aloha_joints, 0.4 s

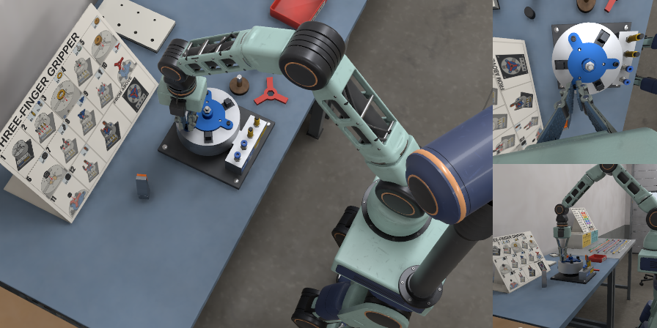R joints 4 37 5 97 -4 46 78, 548 -4 129, 0 0 -100, -97 -25 0, 8. Torso joints 409. Base. Camera 49 682 1849, 17 -35 -92, -89 -47 1
[0.070, 0.651, 0.082, 1.698, -0.067, 0.799, 1.363, 0.06, 0.409, 0.000, 0.000, 0.000]

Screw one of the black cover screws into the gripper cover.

[-0.072, 0.652, -0.105, 1.697, 0.085, 0.797, 1.955, 0.00, 0.409, 0.000, 0.000, 0.000]
